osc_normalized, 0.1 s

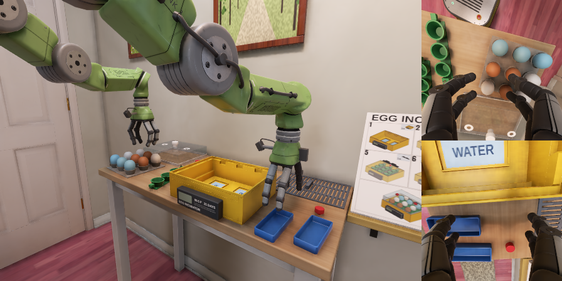R 558 -178 52, 0 0 -100, 99 16 0, 126, tips 18 -72 146, 18 72 147, -18 72 147, -18 -72 147. L 404 386 125, 0 0 -100, -40 91 0, 56, tips 18 36 147, 18 -36 147, -18 -36 147, -18 36 147. Base. Camera 52 -463 320, 63 75 -21, 76 -65 0

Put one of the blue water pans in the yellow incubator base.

[-0.087, -0.009, 0.019, -0.001, -0.001, 0.023, -0.99, 0.000, 0.000, 0.000, 0.000, 0.000, 0.000, 0.000, 0.000, 0.000, 0.000, 0.000, 0.000, 0.000, 0.000, 0.000, 0.000, 0.000, 0.000, 0.09, 0.000, 0.000, 0.000, 0.000, 0.000, 0.000, 0.000, 0.000, 0.000, 0.000, 0.000, 0.000, 0.000, 0.000, 0.000]
